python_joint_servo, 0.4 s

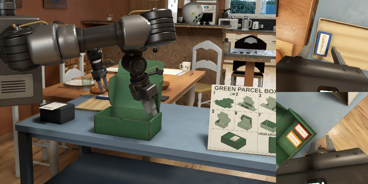R joints 102 22 -106 115 -69 -20 -12, 542 -119 940, 41 11 -91, 25 -97 0, 26. L joints 92 49 -127 37 -49 33 -128, 620 651 866, 28 -6 -96, -64 -76 -14, 65. Torso joints 715. Base. Camera -59 -1321 1314, 40 89 -22, 91 -41 2
right.servo_j([1.772, 0.382, -1.854, 2.014, -1.209, -0.342, -0.217])
right.gripper.move(0.026)
left.servo_j([1.606, 0.856, -2.224, 0.638, -0.852, 0.583, -2.241])
left.gripper.move(0.065)
torso.move(0.715)
base.move(0.000, 0.000, 0.000)

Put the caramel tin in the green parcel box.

right.servo_j([1.772, 0.382, -1.854, 2.010, -1.209, -0.341, -0.220])
left.servo_j([1.549, 0.836, -2.219, 0.597, -0.809, 0.599, -2.226])
